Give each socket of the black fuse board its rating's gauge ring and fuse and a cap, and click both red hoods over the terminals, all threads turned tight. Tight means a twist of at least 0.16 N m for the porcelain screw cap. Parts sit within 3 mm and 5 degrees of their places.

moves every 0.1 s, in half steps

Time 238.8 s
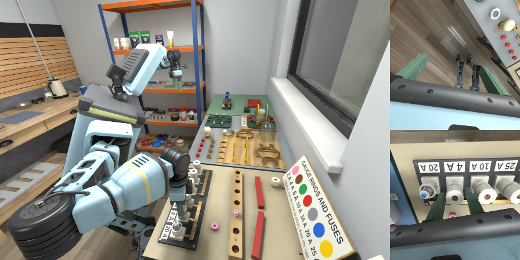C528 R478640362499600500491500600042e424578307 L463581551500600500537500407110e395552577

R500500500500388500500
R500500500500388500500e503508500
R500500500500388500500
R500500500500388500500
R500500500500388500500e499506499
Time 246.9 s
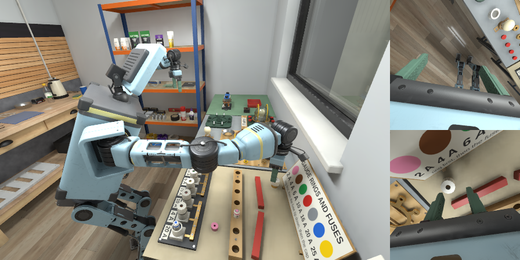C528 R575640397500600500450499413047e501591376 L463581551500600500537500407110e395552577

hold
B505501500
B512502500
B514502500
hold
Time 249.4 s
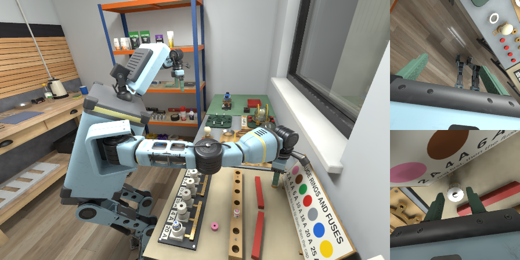C528 R578647400500600499450499414047e504594378 L467581553500600500537500407110e398552579

R500522500
R500516500
hold
hold
hold
R500500500500500500460
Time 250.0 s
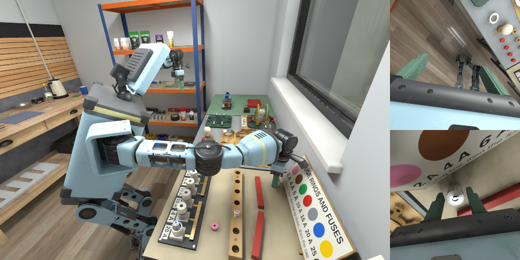C528 R578650400500600499449499414047e504596378 L467581553500600500537500407110e398552579

R500500500500500500460
R500500500500500500460
hold
hold
hold
R499486499
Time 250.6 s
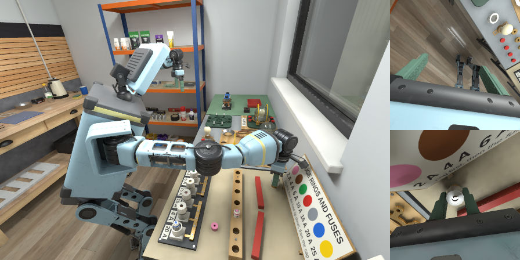C528 R578650400500600499449499414033e504596378 L467581553500600500537500407110e398552579

R494472497500498500500
R476456489500496500500
R454450477500494500500
R432458463500490500500
R416472458501488501500
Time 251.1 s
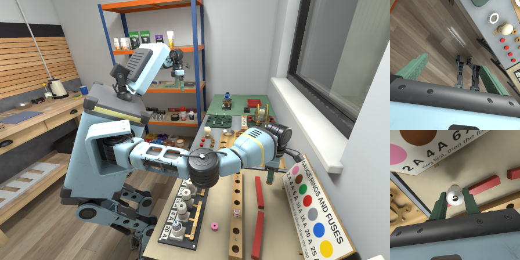C528 R567639394501600499455499411033e500594362 L467581553500600500537500407110e398552579

R409482456501486501500
R409484456501486501500
R408484455500486503500
R408484455500486503500
R408486455500484503500
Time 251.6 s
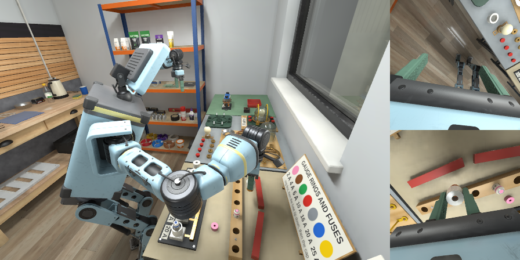C528 R543635382500600499466499406033e485593337 L467581553500600500537500407110e398552579

R407486453501484501500
R407484453501484501500
R408484455500486503500
R408484455500486503500
R408484455501484501500
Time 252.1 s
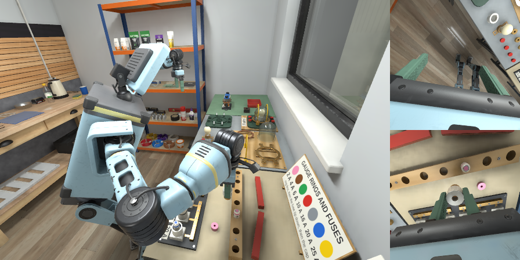C528 R518631369500600499480499402033e464590320 L467581553500600500537500407110e398552579

R409484454500484500500
R409484454499486501500e408492461
R408484455500486503500e400492467
R408486455501484501500e396496474
R408486455500484503500
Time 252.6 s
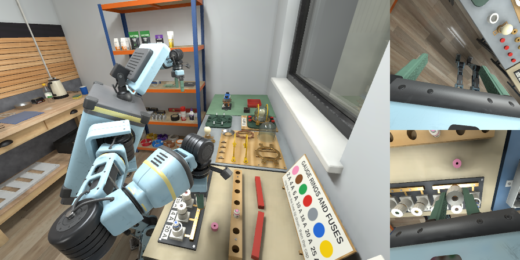C528 R494627357500600500494500400033e438587310 L467581553500600500537500407110e398552579

R409486454501486501500
R416496458500488500500
R426510462500488500500
R451520475e425486508
R476524487499496501500e459482506
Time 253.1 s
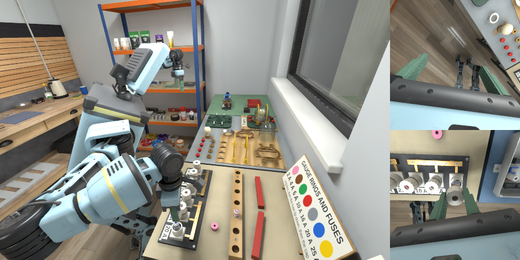C528 R476628347500600500503500400033e410586309 L467581553500600500537500407110e398552579

R494518497
R500506500500500500500
R500500500
hold
R500500500
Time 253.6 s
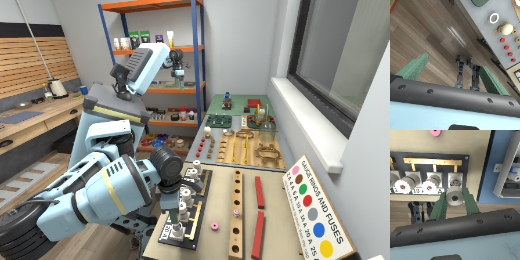C528 R475630347500600500504500400033e409585310 L467581553500600500537500407110e398552579

R501508499500498500500
R500518497500496500500
R499524499500496500500
R499526501500496500500
R500522500500496500500
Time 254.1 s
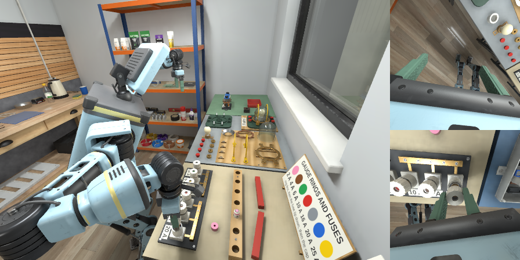C528 R475635347499600500507500400033e408585310 L467581553500600500537500407110e398552579

R500518500500496500500
R500514500
R500508500500502500500
R500504500500540500500e500502500
R500502500500586500500
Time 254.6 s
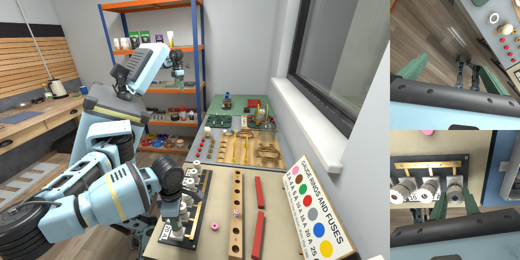C528 R475638347499600500488500401033e407585310 L467581554500600500537500407110e398552579

R500502500500608500500e497494500
R500502500500612500500
R500502500500612500500e497492500
R500502500500612500500
R500502500500614500500e497494500
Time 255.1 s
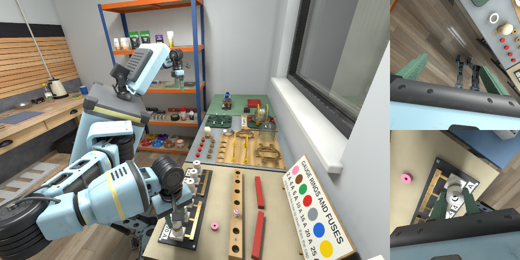C528 R475638347499600500408499460033e407582310 L467581553500600500537500407110e398552579

R500500500500614500500
R500500500500612500500e497494500
R500500500500612500500
R500500500500612500500e499492501
R501500501499612499500
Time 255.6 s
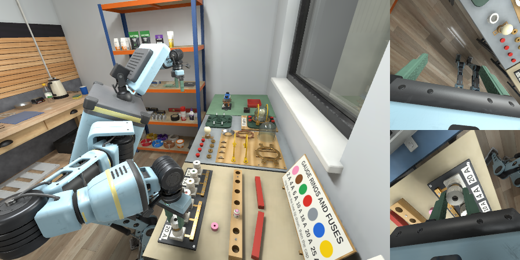C528 R475638347499600500419499559033e407580311 L467581554500600500537500407110e398552579

R501500501500614500500e500492500
R501500501500614500500
R501500501499612499500e497492500
R501500499499612499500
R501500499500614500500e499492501
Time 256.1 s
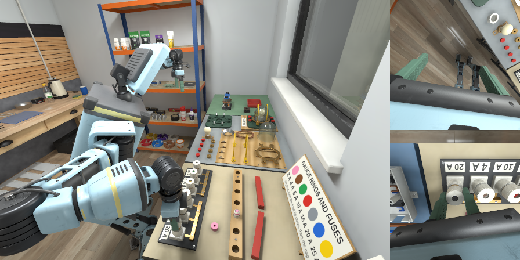C528 R475638347499600500510500599033e407577311 L467581553500600500537500407110e398552579

R501500499499614499500
R501500499499614499500e503490503
R501500499500614500500
R501500499500612500500e501490501
R501500499499612499500
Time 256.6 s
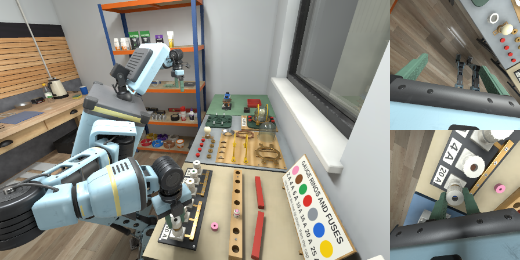C528 R475639347499600500587500550033e407574311 L467581554500600500537500407110e398552579

R501500499500614500500e503490503
R501500499500614500500
R501500499500612500500e500488503
R501500499500606500500
R501500499500570500500
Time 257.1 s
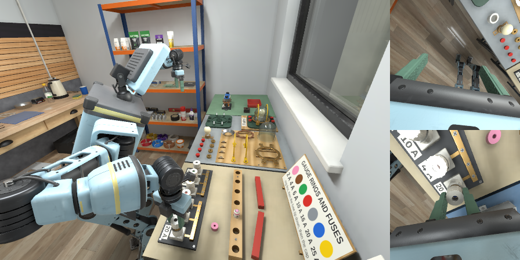C528 R475639347499600500584501445033e407571312 L467581554500600500537500407110e398552579

R501500499500528500500
hold
hold
R500500500500452500510e500512497
R500500500500406500509
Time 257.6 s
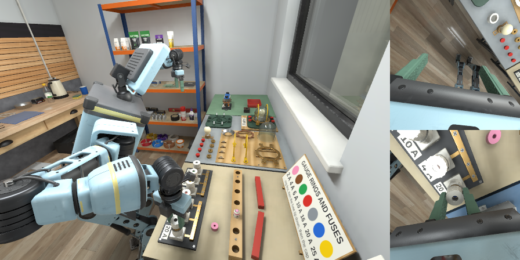C528 R475639347499600500592501460041e407571312 L467581554500600500537500407110e398552579

R500500500500388500500e499516496
R500500500500388500500
R500500500500388500500e500516497
R500500500500388500500
R500500500500386500500e500514497
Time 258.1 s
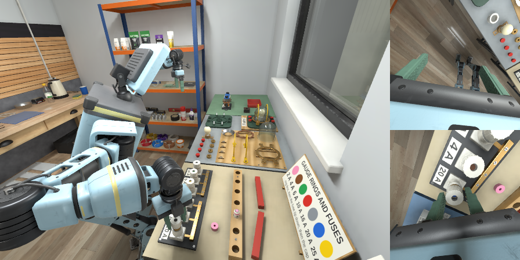C528 R475639347499600500586500550042e407574311 L467581554500600500537500407110e398552579

R499500499500386500500
R500500500500388500500e497510497
R500500500499388499500
R500500500499386499500e499514499
R500500500500386500500
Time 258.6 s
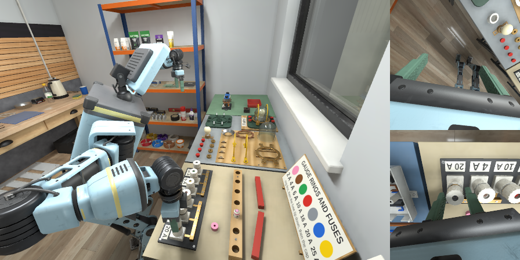C528 R475639347500600500499500600042e407577311 L467581554500600500537500407110e398552579

R500500500500386500500e501514499
R500500500500388500500
R500500500500388500500e501512499
R500500500499388501500
R500500500500386500500e501512499
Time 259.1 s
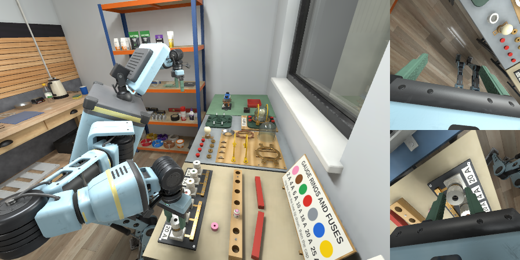C528 R475639347499600500408499540042e407580310 L467581553500600500537500407110e398552579

R500500500500388500500
R500500500500388500500e501512499
R499500501500388500500
R500500500500386500500e503510500
R500500500499386501500
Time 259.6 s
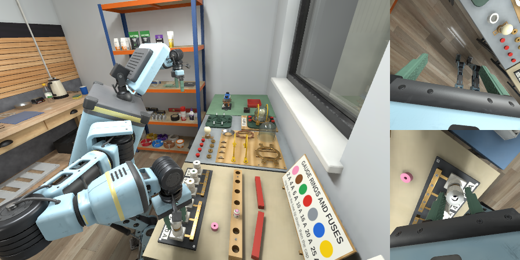C528 R475639347499600500420500440042e407583310 L467581553500600500537500407110e398552579

R500500500500388500500e503508500
R500500500500404500460
R500500500500480500460e499506499
R500500500500562500463
R500500500500606500500e500494500
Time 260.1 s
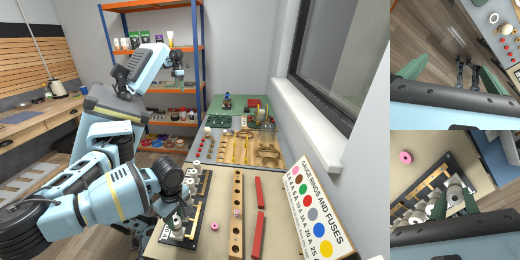C528 R475639347500600500439500421033e407583310 L467581553500600500537500407110e398552579

R500500500500614500500
R500500500500614500500e501492501
R500500500500614500500
R500500500500612500500e497494500
R500500500500612500500
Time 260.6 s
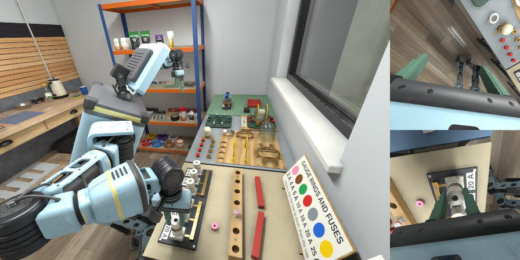C528 R475639347499600500403499523033e407581310 L467581553500600500537500407110e398552579

R500500500500614500500e500494500
R500500500500614500500
R500500500500612500500e499492501
R500500500500612500500
R500500500500612500500e499492501
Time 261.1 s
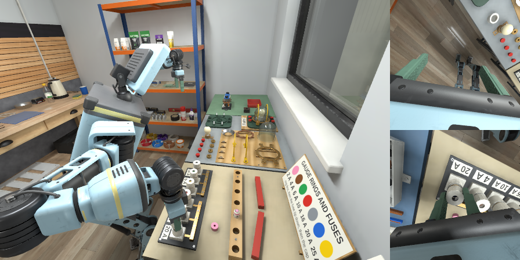C528 R475639347499600500462500592033e407578311 L467581554500600500537500407110e398552579

R500500500500614500500
R500500500500614500500e501492501
R500500500500614500500
R501500499500612500500e497492500
R501500499499612499500
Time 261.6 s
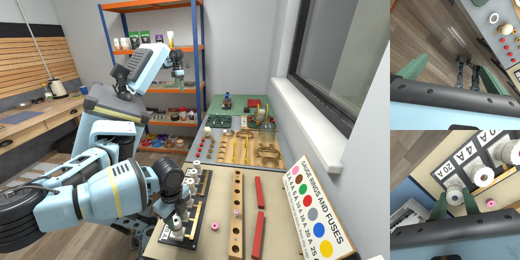C528 R475639347499600500561500580033e407576311 L467581553500600500537500407110e398552579

R501500499499614499500e499490501
R501500499500614500500
R501500499500614500500e499488501
R500500500499614499500
R501500499500612500500e501494501
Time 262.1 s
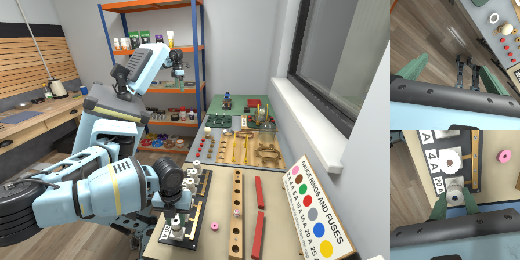C528 R475639347499600500597501477033e407572312 L467581553500600500537500407110e398552579

R501500499500604500500
R500500500499566499500
R500500500500524500500
R500498500500504500500
hold
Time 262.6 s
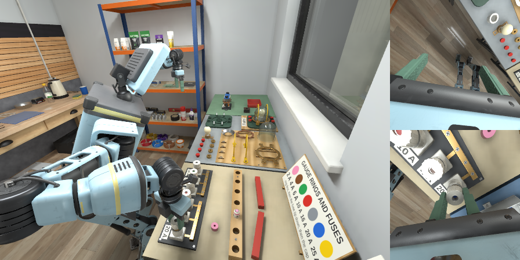C528 R475639347499600500580501441033e407571312 L467581553500600500537500407110e398552579

R500498500500492500510
R500498500500454500509e499508499
R500500500500412500500
R500502500500390500500e500514497
R500500500500388500500
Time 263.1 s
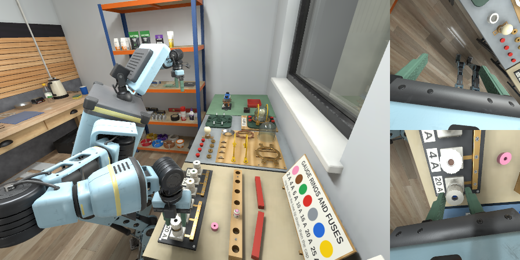C528 R475639347499600500600501491042e407573312 L467581553500600500537500407110e398552579

R500500500500388500500e500514497
R500500500500386500500
R500500500500386500500e500514497
R500500500500388500500
R500500500500388500500e500514497
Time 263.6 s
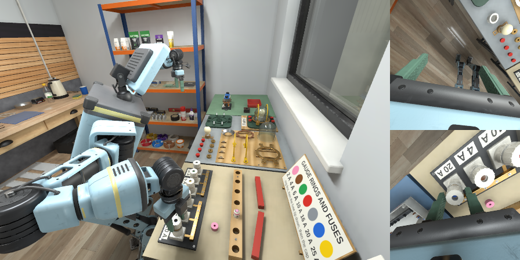C528 R475639347499600500549500587042e407576311 L467581553500600500537500407110e398552579

R500500500500388500500
R500500500500386500500e497510497
R500500500500388500500
R500500500500388500500e497514497
R500500500500388500500
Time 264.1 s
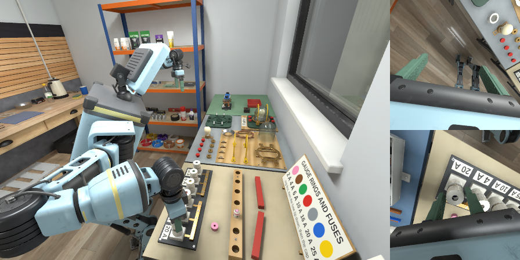C528 R475639347499600500449500586042e407579311 L467581553500600500537500407110e398552579

R500500500500386500500
R500500500500388500500e499508499
R500500500500388500500
R500500500500388500500e501514499
R500500500500386500500
